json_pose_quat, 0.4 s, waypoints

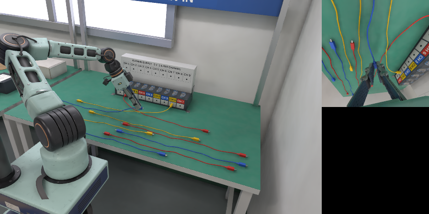R 531 -11 83, 18 -46 -87, 93 36 0, 11. Base. Camera -407 -434 674, 82 26 -50, 34 -94 6
{"arm": {"position": [0.531, -0.011, 0.083], "rotation": [0.213, 0.545, 0.798, -0.146], "gripper": 0.011}, "base": [0.000, 0.000, 0.000]}

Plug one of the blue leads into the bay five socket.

{"arm": {"position": [0.569, -0.003, 0.094], "rotation": [0.242, 0.354, 0.899, -0.094], "gripper": 0.000}}
